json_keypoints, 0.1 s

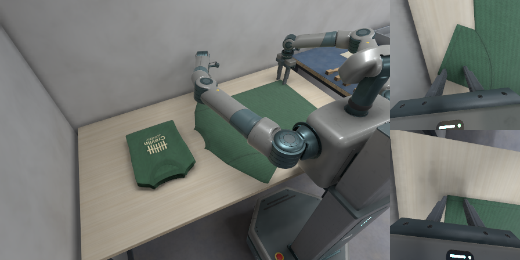R 706 -272 18, 0 0 -100, -100 0 0, 53. L 803 239 19, 0 0 -100, -100 0 0, 53. Base. Camera -280 659 897, 67 -20 -72, -37 -93 -9
{"right": {"points": [706.4, -271.7, 138.2, 742.3, -271.4, 18.1, 669.6, -271.6, 18.3]}, "left": {"points": [803.0, 238.9, 139.3, 766.8, 238.8, 19.3, 839.4, 239.0, 19.3]}, "base": [0.0, 0.0, 0.000]}

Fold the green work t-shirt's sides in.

{"right": {"points": [702.6, -270.5, 135.0, 739.7, -271.1, 15.3, 667.1, -270.7, 14.8]}, "left": {"points": [802.7, 237.9, 135.2, 766.5, 237.9, 15.2, 839.1, 238.1, 15.2]}, "base": [0.0, -0.1, 0.000]}
